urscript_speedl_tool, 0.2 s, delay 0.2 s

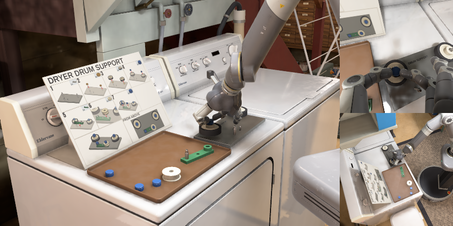R 119 511 1308, -29 78 55, 86 -3 51, 16, tips 0 -22 157, 30 96 175, 0 18 160, -30 96 176. Camera 579, -1 35 94, 100 3 0

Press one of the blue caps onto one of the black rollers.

speedl(in_tool([0.000, 0.000, 0.000, 0.00, 0.00, 0.00]), a=5)
rq_move(254)
set_thumb([0.000, 0.000, 0.000])
set_index([0.000, 0.000, 0.000])
set_middle([0.000, -0.007, -0.003])
set_ring([0.000, 0.000, 0.000])
